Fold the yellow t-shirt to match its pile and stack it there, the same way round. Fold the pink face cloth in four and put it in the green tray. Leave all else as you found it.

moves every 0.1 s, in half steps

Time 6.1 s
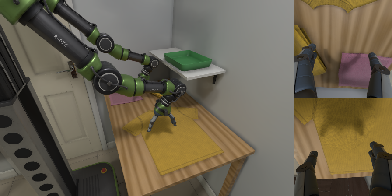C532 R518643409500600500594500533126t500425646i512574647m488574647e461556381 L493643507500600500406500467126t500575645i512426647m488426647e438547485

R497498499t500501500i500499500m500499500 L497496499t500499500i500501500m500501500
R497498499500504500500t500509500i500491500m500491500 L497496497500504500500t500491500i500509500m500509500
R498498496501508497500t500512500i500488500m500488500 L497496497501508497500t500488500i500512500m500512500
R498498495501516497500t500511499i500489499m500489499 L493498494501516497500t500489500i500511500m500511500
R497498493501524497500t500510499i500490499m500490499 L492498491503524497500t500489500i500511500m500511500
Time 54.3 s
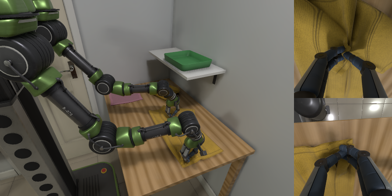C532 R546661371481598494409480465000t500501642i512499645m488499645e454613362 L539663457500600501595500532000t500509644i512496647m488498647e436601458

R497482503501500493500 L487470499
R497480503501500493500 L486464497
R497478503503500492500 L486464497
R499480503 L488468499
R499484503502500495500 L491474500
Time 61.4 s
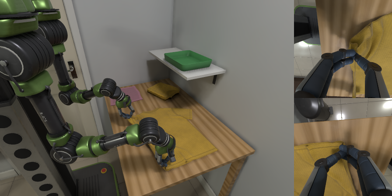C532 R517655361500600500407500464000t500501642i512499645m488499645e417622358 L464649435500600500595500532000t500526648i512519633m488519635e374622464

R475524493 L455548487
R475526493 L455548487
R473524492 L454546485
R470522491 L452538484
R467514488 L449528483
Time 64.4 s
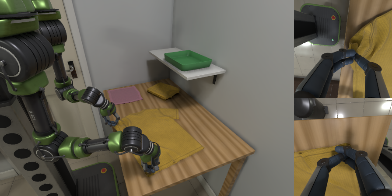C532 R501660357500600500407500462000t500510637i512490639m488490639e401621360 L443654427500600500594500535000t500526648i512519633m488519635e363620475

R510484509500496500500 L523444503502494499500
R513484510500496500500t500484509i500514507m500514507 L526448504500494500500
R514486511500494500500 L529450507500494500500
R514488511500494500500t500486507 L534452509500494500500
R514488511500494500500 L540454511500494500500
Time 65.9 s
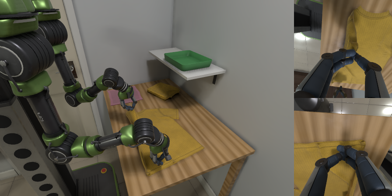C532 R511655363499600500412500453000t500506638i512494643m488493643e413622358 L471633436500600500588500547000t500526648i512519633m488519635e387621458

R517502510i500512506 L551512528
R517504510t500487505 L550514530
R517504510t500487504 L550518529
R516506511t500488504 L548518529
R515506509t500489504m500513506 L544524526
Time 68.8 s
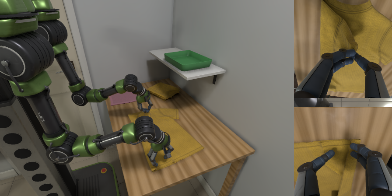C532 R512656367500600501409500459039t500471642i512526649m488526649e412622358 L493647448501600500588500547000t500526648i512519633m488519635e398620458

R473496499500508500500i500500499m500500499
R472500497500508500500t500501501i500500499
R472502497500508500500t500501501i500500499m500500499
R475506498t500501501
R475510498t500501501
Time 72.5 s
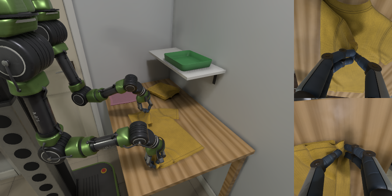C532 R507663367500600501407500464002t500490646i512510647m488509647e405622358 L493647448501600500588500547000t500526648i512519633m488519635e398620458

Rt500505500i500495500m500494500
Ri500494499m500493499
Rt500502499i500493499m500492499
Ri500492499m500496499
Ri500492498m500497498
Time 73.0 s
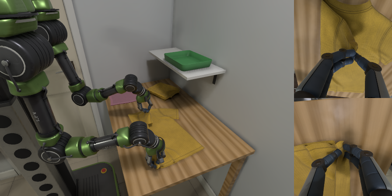C532 R507663367500600501407500464001t500489647i512507648m488507649e405622358 L493647448501600500588499547000t500526648i512519633m488519635e398620458

Rt500513495i500491496m500490496
Rt500528485i500481489m500478489
Rt500539473i500471481m500468481
Rt500540469i500468479m500466478
Rt500539470
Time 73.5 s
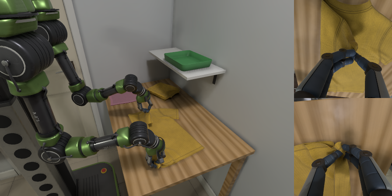C532 R507663367500600501407500464000t500492645i512506647m488505647e405622358 L493647448501600500588500547000t500526648i512519633m488519635e398620458

Rt500538471
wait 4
R498496501 L493494499
R498494501 L486490497
R498490501 L475482493
R498488501499498498500 L467478490
R497486499 L459472487
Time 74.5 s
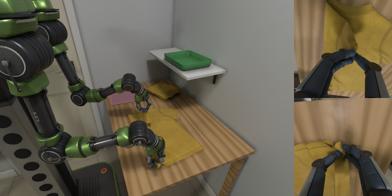C532 R507662367500600501407500464000t500493645i512506647m488505647e405622358 L490645447501600500588499547000t500526648i512519633m488519635e396620458

R497486499500496500500 L452472484
R495486498 L444474483
R495486498500496500500 L442476482
R495486498500496500500 L441482480
R494488496500496500500 L441486480
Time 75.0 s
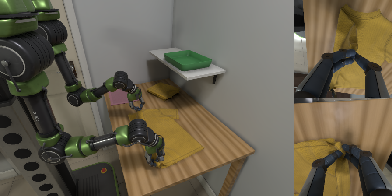C532 R506660367500600501408500461000t500493645i512506647m488505647e406622358 L480640443501600500588499547000t500526648i512519633m488519635e389621459

R494490496500496500500 L438492479
R491492495500496500500 L438494477
R491492495500496500500 L438496477
R489494494500496500500 L438496477
R489496494500496500500 L439500476
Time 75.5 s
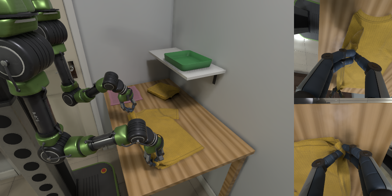C532 R505658366500600501409500459000t500493645i512506647m488505647e405622358 L467639438501600500588499547000t500526648i512519633m488519635e381622461

R486498493500496500500 L441504476
R486500493500496500500 L444512477
R486502493500496500500 L447520478
R486504493500496500500 L452526480
R487504495500496500500 L459526481
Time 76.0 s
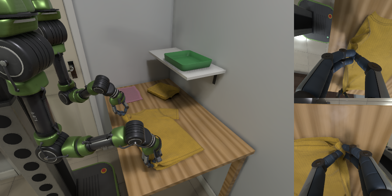C532 R503659364500600501410500456000t500493645i512506647m488505647e403621359 L456642433501600500588499547000t500526648i512519633m488519635e373622465

R489504496 L467522484499500503500
R490504498 L475518489
R495502498500498500500
L492506497
R497498499
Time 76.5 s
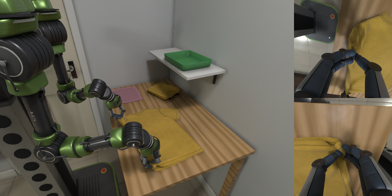C532 R501659363499600501411500455000t500493645i512506647m488505647e401621359 L452645431500600500588500547000t500526648i512519633m488519635e370622468

hold
hold
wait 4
R500498500499500498500 L502496504
R501498502 L508490508
R503496503501500497500 L516484512501502497500
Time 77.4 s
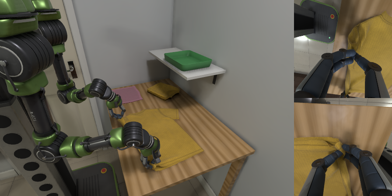C532 R501659363500600500411500455000t500493645i512506647m488505647e401621359 L453644432500600500588500547000t500526648i512519633m488519635e370622467

R503496503501500497500 L522482516
R508496503502500495500 L529480522500504500500
R509496505502500495500 L538482527500504500500
R511496506503502492500 L543484529
R511498506505502491500 L547490532
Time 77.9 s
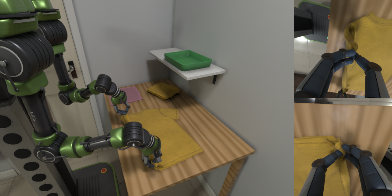C532 R504659364504600502411504455000t500493645i512506647m488505647e401621359 L460641437500600500589500545000t500526648i512519633m488519635e374622464

R511498506504502489500 L549492531500502500500
R511498504504502489500 L549496531
R509498505504502489500 L548498529
R509500505506502489500 L547504527501502497500
R509502505506500489500 L548510525
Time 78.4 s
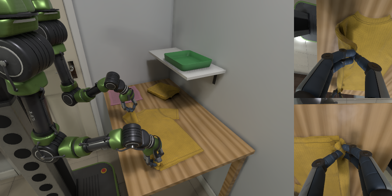C532 R506659366511599506411512457000t500493645i512506647m488505647e400621359 L470641443500600500590500544000t500526648i512519633m488519635e381622461

R509502505506500489500 L548518525
R507504506506500489500 L547524523500500500500
R506504504506500489500 L547526523
R507504506504500489500 L545528522
R509504505504500489500 L542530521
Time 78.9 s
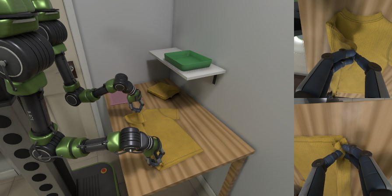C532 R508660367518598509412521457000t500493645i512506647m488505647e397621360 L480646447500600500590500544000t500526648i512519633m488519635e386622460

R509504505503500492500 L539532520
R508504503503500492500 L537534519
R506504504503500492500 L534532518
R504504505 L529530516
R503502503502500495500 L520526511
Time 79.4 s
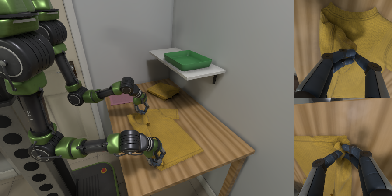C532 R510661368523597511413526458000t500493645i512506647m488505647e396620360 L488653451500600500590500544000t500526648i512519633m488519635e391621460

L515518509
R501500502 L509510505
hold
hold
L497500499
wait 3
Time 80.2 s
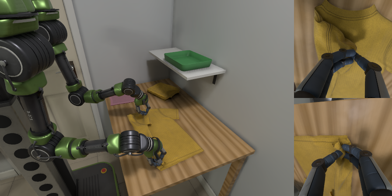C532 R511661368524596512413527458000t500493645i512506647m488505647e396620360 L490655452500600500590500544000t500526648i512519633m488519635e392621460

L503502501
L507506501
R500498500 L514512503
R502498499 L519518505
L522520506
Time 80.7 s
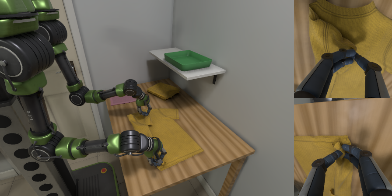C532 R511661368524596512413527458000t500493645i512506647m488505647e396620360 L492657452500600500590500544000t500526648i512519633m488519635e393621460

R501498497 L524520505
R501498497 L523518503
R501498497 L525518502
R501500497 L520516502
L516512502
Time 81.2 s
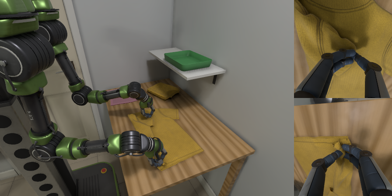C532 R512661367524596512413527458000t500493645i512506647m488505647e397621360 L497662453500600500590500544000t500526648i512519633m488519635e397620459

L509506500
L503502501
hold
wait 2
R500496500t500535474i500472482m500471481 L501500502t500490497i500466513m500470511
R501494502t500518488i500487491m500487491 L503500503t500495497i500445514m500447512
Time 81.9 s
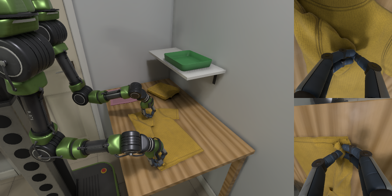C532 R512661367524596512413527458000t500493645i512506647m488505647e397621360 L498662453500600500590500544000t500524647i512515635m488516635e398620459

Rt500494498i500508498m500508498 L506498504i500442511m500444510
R501494502t500483501i500517500m500518500 L506498504t500503499i500476503m500471503
R501494502t500481502i500518501m500519501 L506498504t500504501i500501500m500494501
R501494502m500514501 L506498504t500503501i500510500m500507501
R501494502t500496500i500505500m500505500 L506496504m500508500
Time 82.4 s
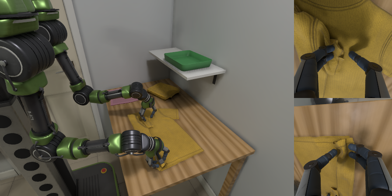C532 R512660368524596512413527458030t500475645i512523646m488523647e398621360 L500662454500600500590500544034t500523645i512473647m488471647e400619459

R501494502 L506494504m500506500
R503494501i500499500m500499500 L506492504i500502500
R503494501t500501500 L507492506m500502500
R501494502m500499500 L507492506
R501494502 L507492506
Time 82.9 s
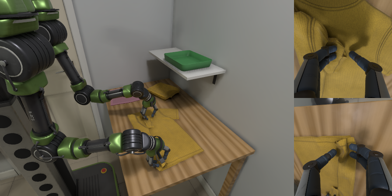C532 R513659368524596512413527458030t500476645i512523646m488523647e399621359 L502661455500600500590500544030t500524646i512477647m488477647e401619459

R501492502 L506490504
L506490504
hold
hold
hold
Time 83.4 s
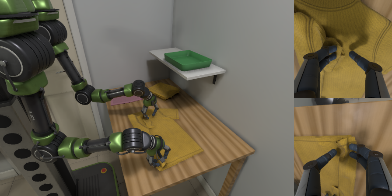C532 R513658368524596512413527458030t500476645i512523646m488523647e399621359 L503660455500600500590500544030t500524646i512477647m488477647e403618459

hold
R501488502t500502500i500499500m500498500 L503490501501500497500t500497499i500502499m500503499
R502478504498500505500t500511497i500492498m500492498 L508480503502500495500t500493498i500506498m500506498
R508466508497500508500t500503499i500498499m500497499 L516470506503500492500t500497499i500503499m500503499
R513462510494500511500t500511496i500491497m500491497 L524468509505500491500t500494498i500505499m500505499
R526470515494500511500t500496502i500502501m500502501 L533474516505500491500t500503501i500498501m500498501
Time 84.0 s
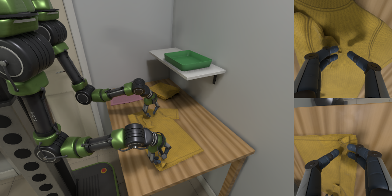C532 R514654369521597510413523457018t500483643i512518645m488518645e403621359 L505656456503600502590496544020t500519644i512481645m488481646e404618459

R537480521496500511500t500495502i500503502 L544484520503500492500
R554490524496500511500m500505502 L550492524503500492500
R566494530497500508500 L554494524503500492500
R577494532497500508500 L555496526
R582494534496500506500 L559496529504500494500
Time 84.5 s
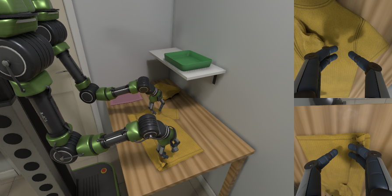C532 R525652374514599507411516457025t500478645i512521647m488521647e419622359 L516654461508600504589491544026t500522645i512479646m488479646e411616459

R585494535496500506500 L559496529503500492500
R585496535496500506500 L559498529503500492500
R581498535497500508500 L561498530
R575500533497500508500 L561500530500500500500
R573504531495500509500 L564502531499500503500
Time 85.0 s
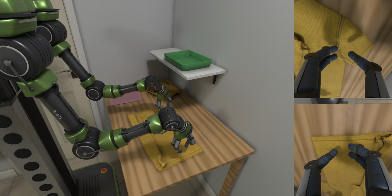C532 R543652381508600505410509456025t500478645i512521647m488521647e439618361 L529654467512599506589487543026t500522645i512479646m488479646e421611460

R573510531494500507500 L564506531497500503500
R573514531494500507500 L565510533497500503500
R570518530496500506500 L564512531497500503500
R562518527498500505500 L559512529498500505500
R552518523498500505500 L551512526
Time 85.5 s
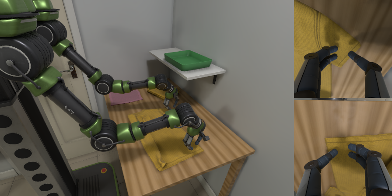C532 R558655387502600501410502456025t500478645i512521647m488521647e456612365 L542656473508600504590491544026t500522645i512479646m488479646e435602463

R540514517 L539510520499500503500
R530510513499500503500 L529506516498500501500
R517504508 L515502509
hold
hold
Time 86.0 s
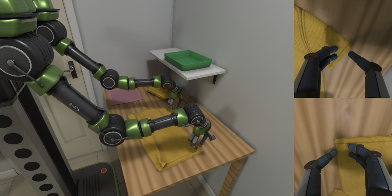C532 R564658390500600501410500456025t500478645i512521647m488521647e463608367 L548658476506600503590493544026t500522645i512479646m488479646e442596464

hold
R498500501498500501500 L498502501500500500500
R501506502 L498506501499500503500
R501512502 L498512501498500505500
R501516502 L498514501496500506500
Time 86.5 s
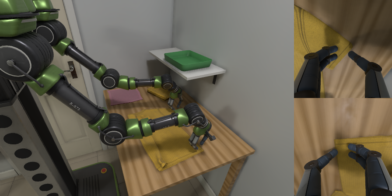C532 R564659390499600500410499456025t500478645i512521647m488521647e463607367 L548660476505600502590495544026t500522645i512479646m488479646e443595464

R501518502499500503500 L496516502496500506500
R501518502 L496516502496500506500
R503518501 L496518502497500508500
R501520502 L496516502497500508500
R503516501 L498514501
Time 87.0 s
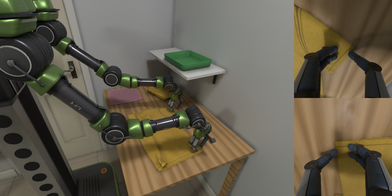C532 R565663390498600499410498456025t500478645i512521647m488521647e465606367 L548663476499600500590501544026t500522645i512479646m488479646e447591465

R501512502498500501500 L496512502498500505500
hold
R498504501
hold
Lt500501501
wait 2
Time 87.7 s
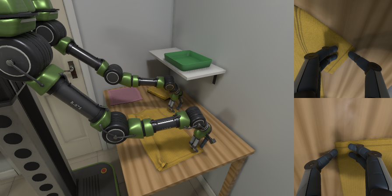C532 R566664390497600499410497456026t500478645i512521647m488521647e466606368 L548664476498600499590502544025t500521645i512479646m488479646e449589466

hold
R495504498t500501500i500498500m500499500 L493506499t500500501i500501500m500501500
R493504499t500504500i500495500m500495500 L490506498t500496500i500505500m500505500
R492504497 L488508497t500495500
R490504498t500504500i500495500m500495500 L488508497t500495500i500505500m500505500
R489504496t500504500i500495500m500496500 L488508497t500496500i500505500m500505500
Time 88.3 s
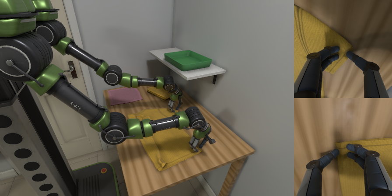C532 R565664390498600499410497456016t500483645i512516646m488516646e465606368 L548664476498600499590502544016t500516645i512484646m488484647e448590465

Rt500504500m500496500 L488506497t500496500i500505500m500505500
R492504497t500504500i500496500m500496500 L487506495t500496500i500505500m500505500
R492504497t500504500i500496500m500496500 L487506495t500496501i500505500m500505500
R489504496t500504500i500496500 L488506497t500497501i500505500m500505500
R489504496t500504500i500496500m500496500 L488506497t500496501i500505500m500505500
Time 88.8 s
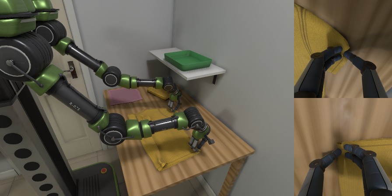C532 R563664389498600499410497456005t500488645i512510646m488511646e464607367 L546664475498600499590502544003t500511645i512491647m488491647e447592465

Rt500504501i500496501m500497501 Lt500495500i500505500m500505500
Rt500505500i500497501m500497501 Lt500495500i500505500m500505500
Rt500505500i500496501m500496501 Lt500495500i500505500m500506500
Rt500506499i500495500m500495500 Lt500500499i500506500m500506500
Rt500507499i500494500m500495500 Lt500492496i500507497m500507497
